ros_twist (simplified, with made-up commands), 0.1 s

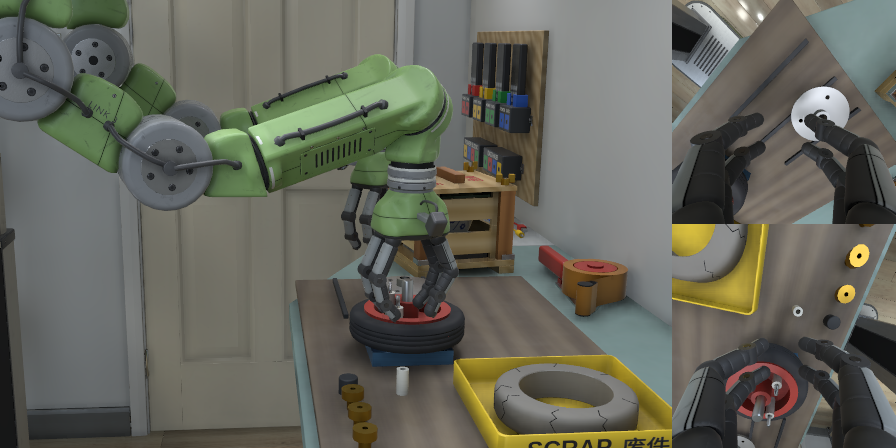R 476 -96 111, -1 1 -100, -98 -22 1, 32, tips 19 -24 146, 18 24 147, -18 25 147, -18 -25 146. L 488 227 117, 0 0 -100, 72 69 0, 45, tips 19 30 147, 18 -31 147, -18 -30 146, -18 30 146. Base. Camera 275 -1089 442, 11 97 -22, 99 -11 1

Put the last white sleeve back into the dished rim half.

right_twist: {linear: {x: 0.017, y: -0.075, z: -0.044}, angular: {x: -0.01, y: 0.00, z: 1.84}}
right_gripper: {position: 0.032}
right_thumb: {thumb_x: 0.000, thumb_y: 0.000, thumb_z: 0.000}
right_index: {index_x: 0.000, index_y: 0.000, index_z: 0.000}
right_middle: {middle_x: 0.000, middle_y: 0.000, middle_z: 0.000}
right_ring: {ring_x: 0.000, ring_y: 0.000, ring_z: 0.000}
left_twist: {linear: {x: 0.000, y: 0.000, z: 0.000}, angular: {x: 0.00, y: 0.00, z: 0.00}}
left_gripper: {position: 0.044}
left_thumb: {thumb_x: 0.000, thumb_y: 0.000, thumb_z: 0.000}
left_index: {index_x: 0.000, index_y: 0.000, index_z: 0.000}
left_middle: {middle_x: 0.000, middle_y: 0.000, middle_z: 0.000}
left_ring: {ring_x: 0.000, ring_y: 0.000, ring_z: 0.000}
cmd_vel: {linear: {x: 0.000, y: 0.000}, angular: {z: 0.00}}
